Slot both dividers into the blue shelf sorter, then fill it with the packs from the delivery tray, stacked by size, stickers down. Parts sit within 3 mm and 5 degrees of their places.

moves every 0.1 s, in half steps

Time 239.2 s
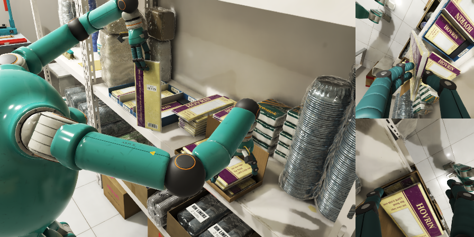C530 R553651430500600500403500477126t500425645i512574647m488574646e508602370 L471594521528596499537490592006t500513646i512491646m488488648e397571556

L444488585539538482500e413498542
L454486595538534481500e408508539
L464484601533530479500t500491496e405512534
L476490604531526479500
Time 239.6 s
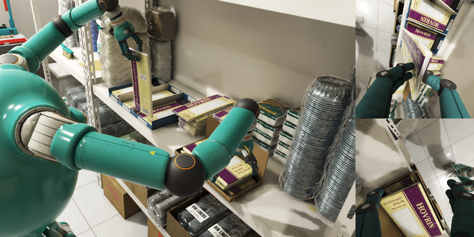C530 R553651430500600500403500477126t500425645i512574646m488574646e508602370 L461591541543589516555460573006t500513647i512492646m488488647e377572564

L489500608528520479500
L503500610526516478500
L514504610525514480500
L524508611522512480500
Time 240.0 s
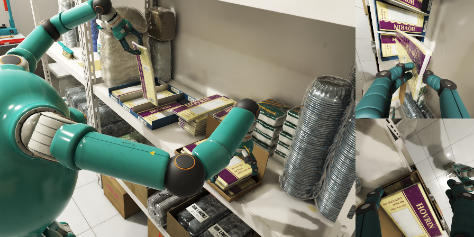C530 R553651430500600500403500477126t500425645i512574646m488574646e508603370 L461592565558577526557439556007t500514647i512491646m488488647e362578568

L531510612521508478500
L533512608518506481500
L532510602517506483500e492520503
L529508591512506484500
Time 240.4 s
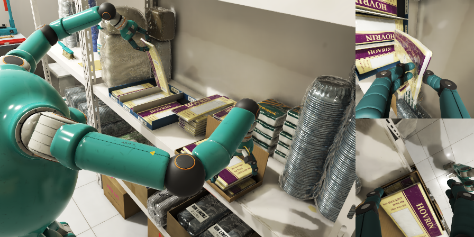C530 R553651430500600500403500477126t500425645i512574646m488574646e508603370 L468594589569565531551426544007t500514647i512492646m488489647e359584569

L526506580511504486500
L523508566508502488500
L518504553508502491500
L515502539
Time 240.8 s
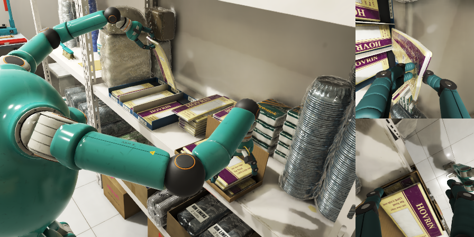C530 R553652430500600500403500477126t500425645i512574646m488574646e508603371 L473595604575558533546419537007t500514647i512492646m488489647e361588570

L511502527503500497500
L507500515
L505498510
L502498504501500499500
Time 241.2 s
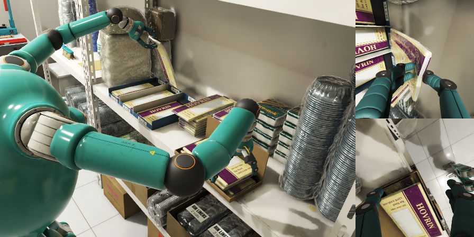C530 R553651430500600500403500477126t500425645i512574646m488574646e508603371 L475596608575557534545419537007t500514647i512492646m488489647e363588570

hold
hold
hold
hold
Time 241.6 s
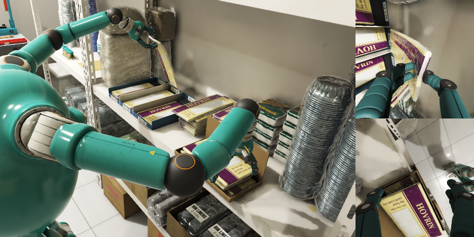C530 R553651430500600500403500477126t500425645i512574646m488574646e508603371 L475596608575557534545419536007t500514647i512492646m488489647e363589570

hold
L500498497
hold
hold
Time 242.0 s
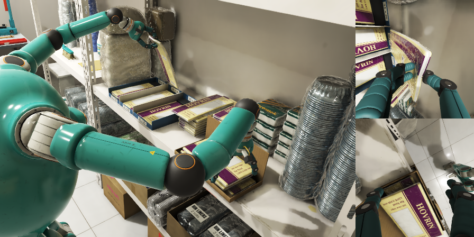C530 R553651430500600500403500477126t500425645i512574647m488574646e508603371 L475596608575557534545419536007t500514647i512492646m488489647e363588570

hold
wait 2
L500498500
hold
L500498500
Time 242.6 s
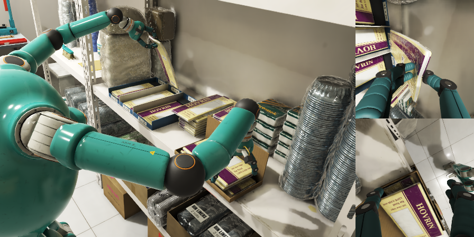C530 R553652430500600500403500477126t500425645i512574646m488574646e508603371 L475596608575557534545419536007t500514647i512492646m488489647e363588570

hold
hold
hold
hold
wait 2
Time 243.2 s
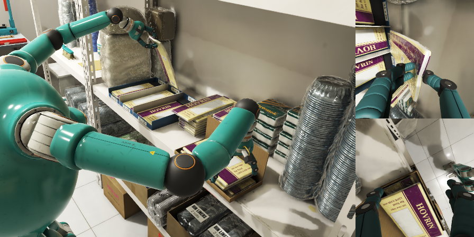C530 R553652430500600500403500477126t500425645i512574646m488574646e508603371 L475596608575557534545419536007t500514647i512492646m488488647e363588570

hold
hold
hold
hold
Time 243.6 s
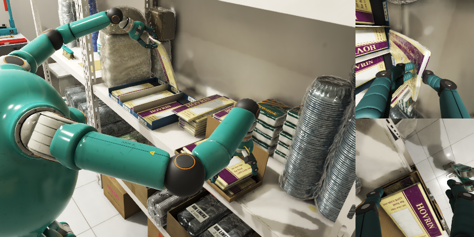C530 R553652430500600500403500477126t500425645i512574646m488574646e508603371 L475596608575557534545419536007t500514646i512491646m488488648e363588570

hold
hold
hold
hold
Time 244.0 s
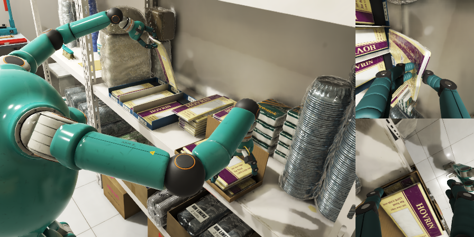C530 R553652430500600500403500477126t500425645i512574646m488574646e508603371 L475596608575557534545419536007t500514646i512491646m488487648e363588570

hold
hold
hold
hold
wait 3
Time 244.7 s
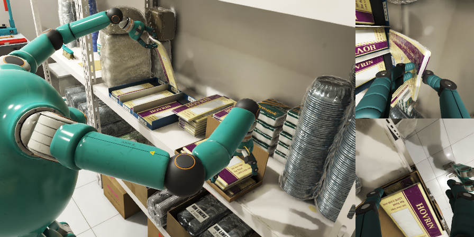C530 R553652430500600500403500477126t500425645i512574646m488574646e508603371 L475596608575557534545419536007t500514646i512492646m488487648e363588570

hold
hold
hold
hold
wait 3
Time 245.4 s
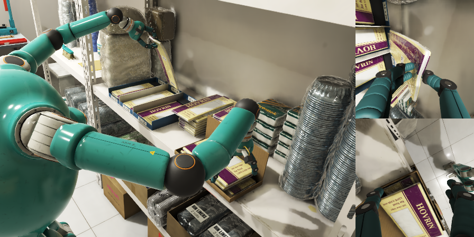C530 R553652430500600500403500477126t500425645i512574646m488574646e508603371 L475596608575557534545419536007t500514646i512492646m488487648e363588570

hold
hold
hold
hold
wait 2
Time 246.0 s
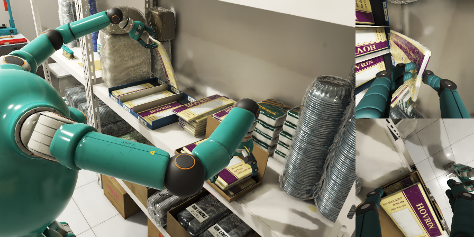C530 R553652430500600500403500477126t500425645i512574646m488574646e508603371 L475596608575557534545419536007t500514646i512492645m488487648e363588570

hold
hold
hold
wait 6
L500498500500500497500
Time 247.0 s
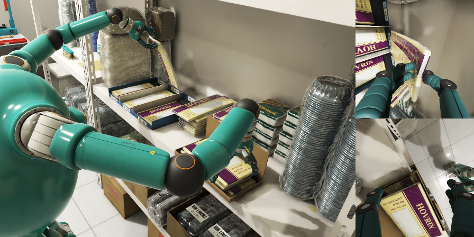C530 R553652430500600500403500477126t500425645i512574646m488574646e508603371 L475596608575557534545418536007t500514646i512492645m488488648e363588570

hold
hold
hold
L501500499501498499500
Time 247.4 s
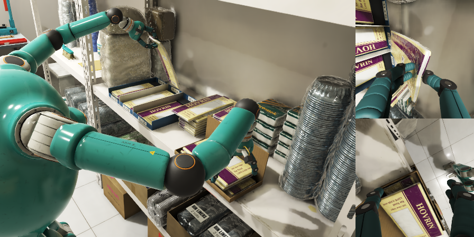C530 R553652430500600500403500477126t500425645i512574647m488574646e508603371 L475596608576556534544418537006t500514646i512493645m488488648e363589570

L503502497501496499500
L504504498500494500500
L504506498500494500500
L506506497501492499500
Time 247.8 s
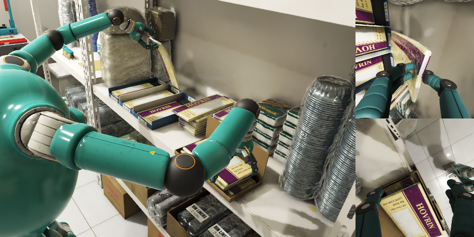C530 R553652430500600500403500477126t500425645i512574646m488574646e508603371 L476597608574556537543418538006t500514646i512493645m488488647e364589570

L506506497501492499500
L506508497500492500500
L504518498500494500500
L501530499500496500500
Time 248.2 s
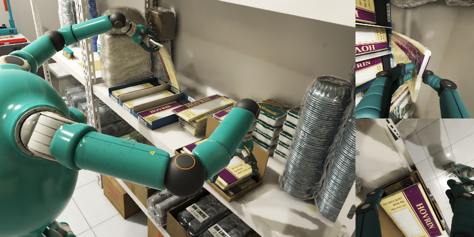C530 R553652430500600500403500477126t500425645i512574646m488574646e508603371 L477600608572556541541418541006t500514646i512493645m488488647e365590570

L496546496
L488556489
L473560480499500501500
L457564473497500503500
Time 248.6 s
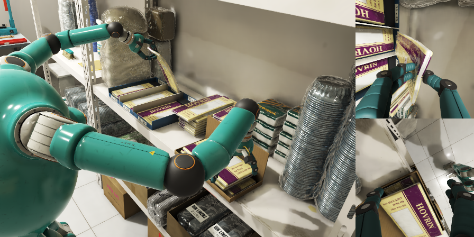C530 R553651429500600500403500477126t500425645i512574646m488574646e508603371 L473611604572557541541419541006t500514647i512494645m488489647e360593570

L448574467494500506500
L444578463492500506500
L444578463493500504500
L447582463493500504500e448502494
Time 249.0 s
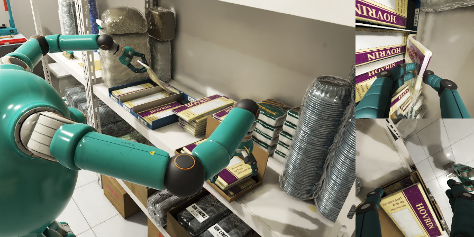C530 R553652429500600500403500477126t500425645i512574647m488574646e508603371 L461626596569561539544422545006t500515647i512494645m488489647e347596570

L451590467492500506500
L457592473492500506500
L467586480494500506500
L473586485496500504500
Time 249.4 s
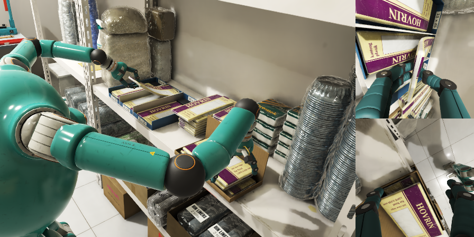C530 R553651430500600500403500477126t500425645i512574647m488574646e508603370 L452645590567565536547426548006t500512646i512492646m488487648e339598569

L481582491494500503500
L487574493494500503500
L491564495496500504500
L491556497496500504500
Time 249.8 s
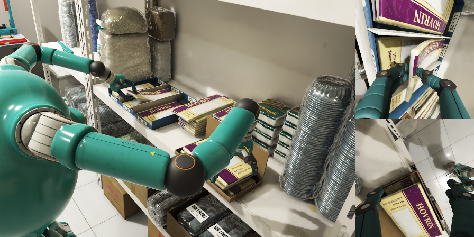C530 R553651430500600500403500477126t500425645i512574646m488574646e508603370 L449660588565568534548428550005t500510645i512491647m488486648e338604568

L496542499
L499526499
L500512500
hold
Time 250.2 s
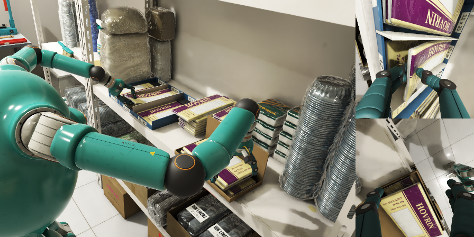C530 R553651430500600500403500477126t500425645i512574646m488574646e508603370 L449665588565568533549429551005t500510645i512491647m488486648e338607568

hold
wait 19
L500498500
L496498499
L494498497
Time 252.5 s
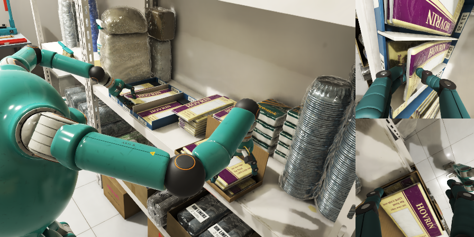C530 R553651430500600500403500477126t500425645i512574646m488574646e508603370 L448665588565568533549429551005t500510645i512491647m488486648e338607568

L497500497499498501500
Lt500499499i500501498m500506497
L499500499t500507500i500493499m500498498
Lt500512501i500488500m500493499
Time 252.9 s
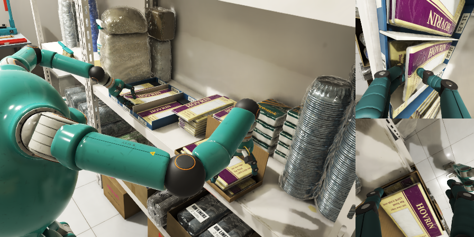C530 R553652430500600500403500477126t500425645i512574647m488574646e508603370 L448665587564569533549430552012t500514645i512487646m488483648e338606568

Lt500512501i500488500m500493499
Li500492500m500494499
Lt500503500i500497500
hold
Lm500500499
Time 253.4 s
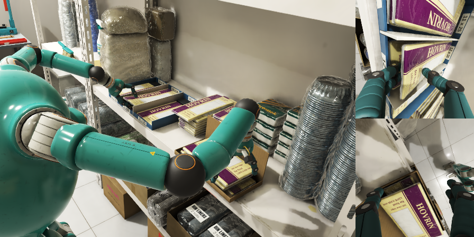C530 R553651430500600500403500477126t500425645i512574646m488574646e508603370 L448665587564569533549430552029t500523645i512479646m488475647e338606568

L500498500m500501499
L500496500m500502499
L500494500
Lm500503499
L500496500
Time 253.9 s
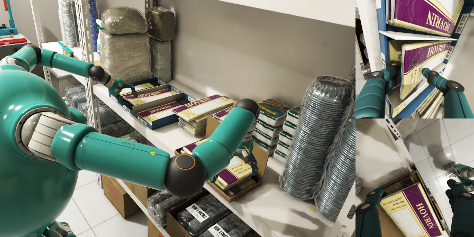C530 R553651430500600500403500477126t500425645i512574646m488574646e508603370 L448665587564569533549430552029t500523645i512478647m488476646e338606568

L500496500m500504499
L500494500
L493496493m500504500
L454496464
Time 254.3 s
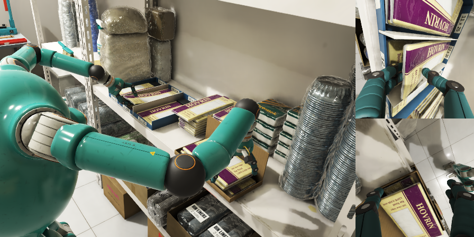C530 R553652430500600500403500477126t500425645i512574646m488574646e508603370 L447664587564569533549430552028t500523645i512478647m488478646e337605568

L419496437
L436496448
L477500478m500499500
hold
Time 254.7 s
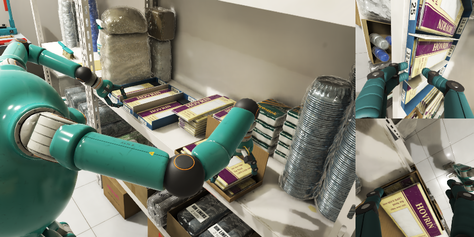C530 R552651429500600500403500477126t500425645i512574646m488574646e508603370 L436663577565569533549429552027t500523645i512478647m488480646e328600565

hold
hold
hold
hold
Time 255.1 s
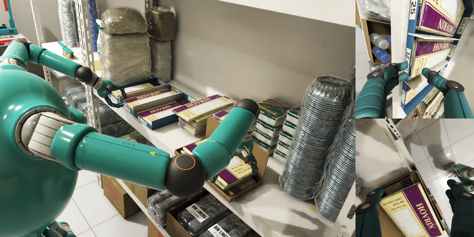C530 R553651430500600500403500477126t500425645i512574646m488574646e508603370 L436663578564569533549430552028t500523645i512478647m488479646e328600565

hold
hold
hold
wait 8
L505492489496502504500t500502500i500498500m500498500
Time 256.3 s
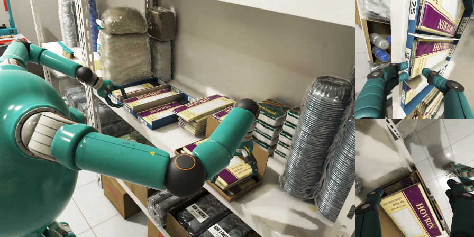C530 R553651430500600500403500477126t500425645i512574647m488574646e508603370 L436663578564569533549430552028t500523645i512478647m488479646e328600565

L513484474492502509500t500506500i500494500m500493500
L526472455486502517500m500494500
L538462437479502525500
L549454419472498529500
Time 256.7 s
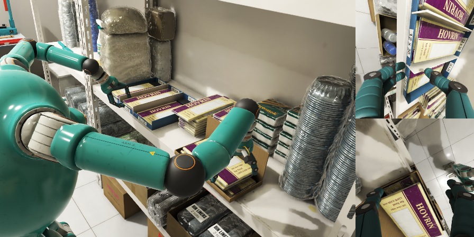C530 R553651430500600500403500477126t500425645i512574646m488574646e508603370 L442657566554581523558444559039t500529646i512473647m488473646e336599568

L557456408467492529500
L567464401461480529500
L570476401458466529500
L572488400457454528500
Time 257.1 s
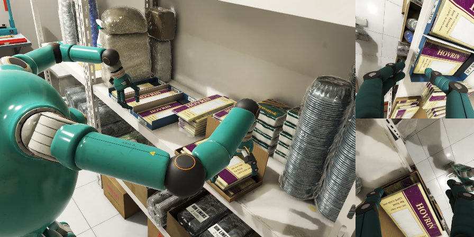C530 R553652430500600500403500477126t500425645i512574646m488574646e508603370 L456650545533594505553477582040t500529645i512472647m488472646e364603570

L577496402455446527500
L578502406452442521500
L580504407451440514500e595522461
L580508413449440507500
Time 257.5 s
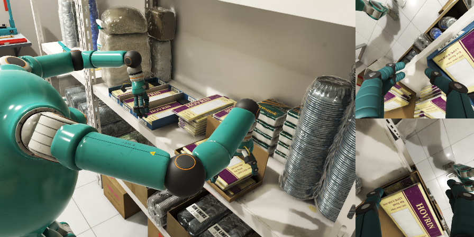C530 R553651430500600500403500477126t500425645i512574647m488574646e508603371 L473650524522596482514515598040t500529645i512472647m488472646e390608563

L581510420448438503500
L579518429445438497500
L582516440443438490500
L581522461440444485500
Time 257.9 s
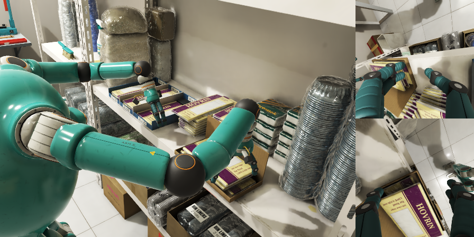C530 R553652430500600500403500477126t500425645i512574646m488574646e508603371 L491654509539582458474553580040t500529645i512472647m488472646e398619556

L580526482440452479500
L581530502443464473500
L578530516450474472500
L568530521464480477500
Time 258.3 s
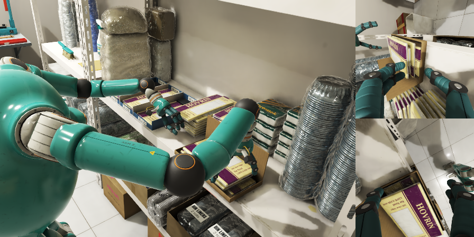C530 R553652430500600500403500477126t500425645i512574646m488574646e508603371 L508659509562553442470584545040t500529645i512472647m488472646e398637548

L556524517478486485500
L541516509490494490500
L526510505
L511504503
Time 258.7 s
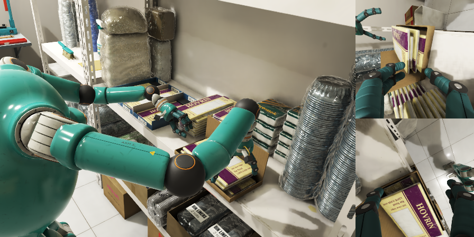C530 R553651430500600500403500477126t500425645i512574646m488574646e508603370 L516662510567545441473589538040t500529645i512472647m488472646e402641542

hold
L500500500
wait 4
L501500501
hold
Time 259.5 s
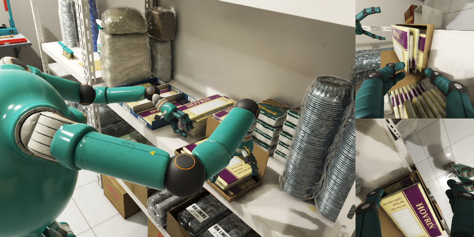C530 R553651430500600500403500477126t500425645i512574646m488574646e508603371 L516662510567546442473588538040t500529645i512472647m488472646e402641542

hold
hold
R499506501 L501500496
R494514503 L505502491
R489528506 L511504486
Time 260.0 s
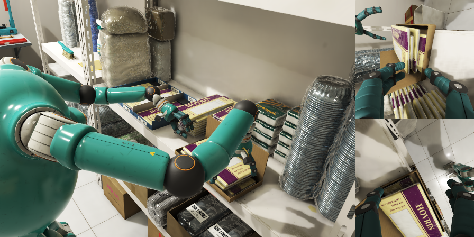C530 R552653430500600500403500477126t500425645i512574647m488574646e508603370 L517663509567546442473588538040t500529645i512472647m488472646e403641541

R486536509 L514506480
R483540512 L516508477500502503500
R483538515 L515506478
R482530516 L511504483
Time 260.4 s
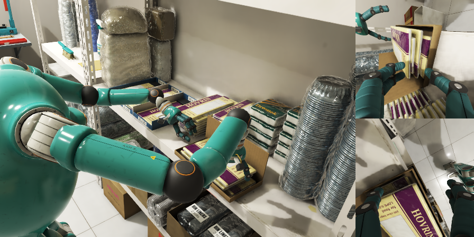C530 R549662433500600500403500477126t500425645i512574647m488574646e508607370 L520664505566546441472588538040t500529645i512472647m488472646e407640538

R481520520 L508504488
R478508529
R475504535
R473500540
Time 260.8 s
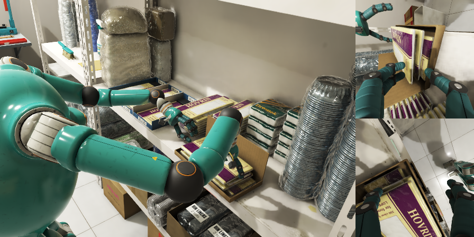C530 R544663439501600500403501477126t500423645i512574646m488574646e508609373 L521664503566546441472588539040t500529645i512472647m488472646e408640537

R470500543
R470500543t500502501
R470500540
R473502538t500503502
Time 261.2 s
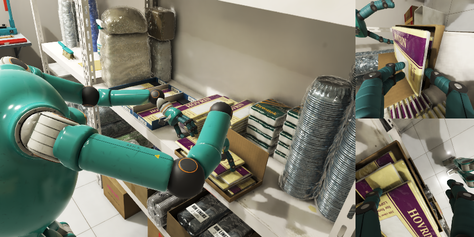C530 R538663447501600500403501477126t500423645i512574646m488574646e509611378 L521664504566546441472588538040t500529645i512472647m488472646e408640537

R477502533 L500500500
R482502525
R489502517t500504502
R493502510
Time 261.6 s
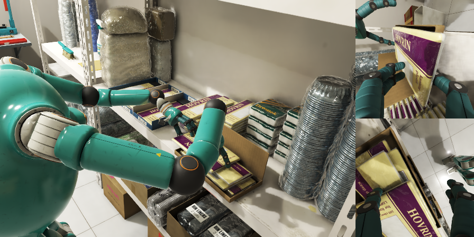C530 R535663452501600500403501477126t500423645i512574646m488574646e510612381 L521664503566546441472588539040t500529645i512472647m488472646e408640537

Rt500505502
hold
Rt500505502
Rt500505502
hold
Rt500505502
hold
Rt500505501
Rt500506501
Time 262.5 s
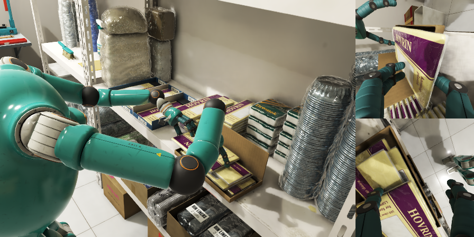C530 R535663452501600500403501477126t500425645i512574647m488574646e510612382 L521664503566546441472588538040t500529645i512472647m488472646e408640537

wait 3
Rt500502501 Lt500499500
hold
Rt500501501
hold
Rt500501501
Rt500501501
Rt500500501
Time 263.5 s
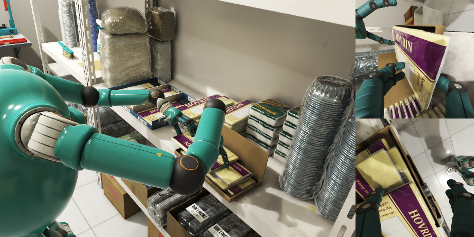C530 R535663452501600500403501477126t500426646i512574646m488574646e510612382 L521664504566546441472588538039t500529645i512472647m488472646e408640537

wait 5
Rt500500499 Lt500501500
R500500500
hold
hold
hold
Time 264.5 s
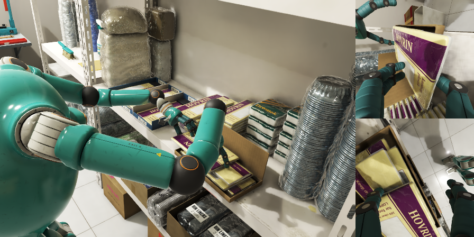C530 R535664452501600500403501477126t500425645i512574646m488574646e510612382 L521664504566546441472588538040t500530646i512472647m488472646e408640537

R501498499 L499500501t500495500i500505500m500505500
R504498496 L496500504
R508494488t500499500 L493500507500500497500t500495500i500505500
R514492483 L493500510t500495500i500505500m500505500
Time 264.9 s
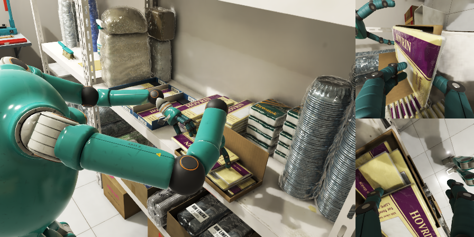C530 R536663450501600500403501477126t500425645i512574646m488574646e510612381 L520664505567546441474588538031t500525646i512477647m488477646e407641537

R519490474 L493500510t500495500i500505500m500504500e493496510
R526488467 L493500507500502500500t500495500i500505500m500504500e496496510
R534484458 L494502506t500495500i500505500m500504500
R538484454 Lt500495500i500505500m500504500
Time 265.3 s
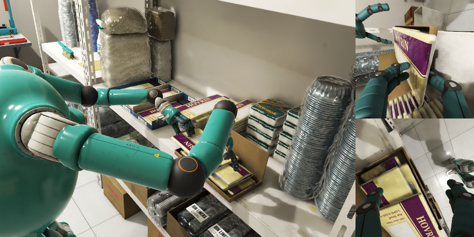C530 R542660443500600500403500477126t500424645i512574646m488574646e509609377 L519665506566546440474588539020t500519646i512483647m488482646e406641539

R541482451 L499500504t500494500i500505500m500504500
R541484451 Lt500494500i500505500m500504500
R537484455 L497502503t500494499i500506499m500504500
R532486461 Lt500493499i500507499m500504500
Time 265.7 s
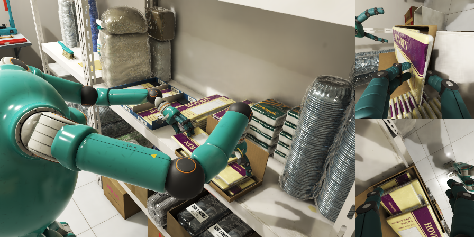C530 R550656433500600500403500477126t500424645i512574647m488574646e508606372 L519665506566545440474588539014t500516647i512484648m488486647e405641539

R523490473 Lt500498499i500503499m500505500
R515494481 L499500501m500505500
R508496491 Lm500506500
Lm500507500
